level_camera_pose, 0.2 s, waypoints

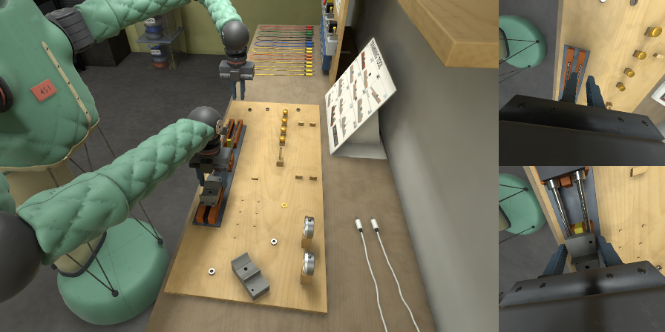R -124 651 652, 0 100 0, 99 0 -15, 58. L -54 556 988, 0 100 0, 99 0 -14, 18. Base. Camera 720, -2 67 74, 100 3 0
R469663413500600500599500485058 L487639497500600500599500486018 B500500500

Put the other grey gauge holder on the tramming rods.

L487639497500600500599500486019
